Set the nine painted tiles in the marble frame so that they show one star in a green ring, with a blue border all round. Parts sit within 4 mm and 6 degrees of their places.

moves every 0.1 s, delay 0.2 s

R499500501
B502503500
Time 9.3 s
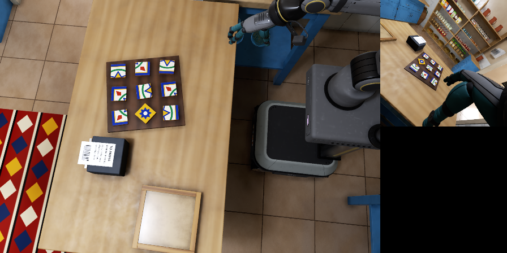C575 R541683365500600500401500511081t513490603i518589604m503590605e644647356

B508510500
B517520500
R497501498 B526530500
B532538500
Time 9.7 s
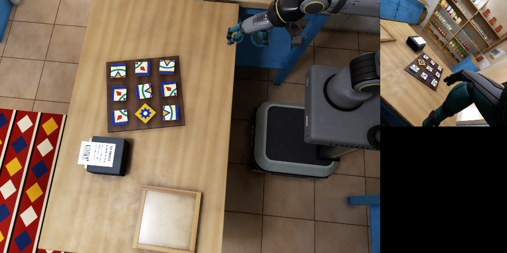C575 R539683363500600500401500511081t513490603i518589604m503590605e643647355

B537544500
B541548500
B542550500
B541549500
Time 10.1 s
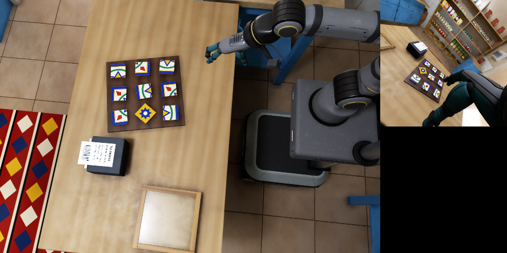C575 R523683348500600500401500511081t513490603i518589604m503590605e628647341

B539546500
B535541500
B529534500
B522525500
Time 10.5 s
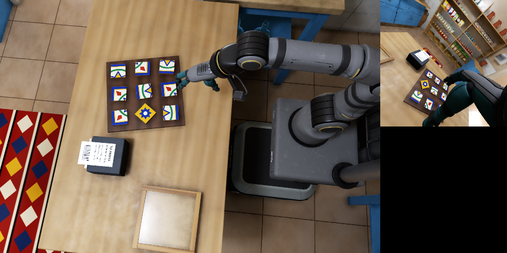C575 R503683329500600500401500511081t513490603i518589604m503590605e609647323

B513516500
hold
hold
hold
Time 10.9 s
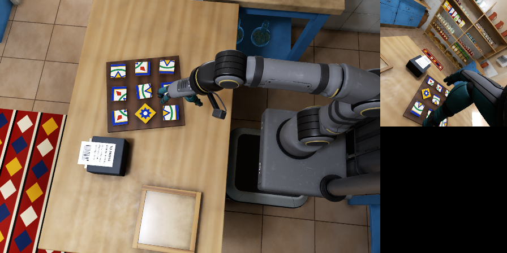C575 R494683321500600500401500511081t513490603i518589604m503590605e598647313

hold
hold
hold
hold
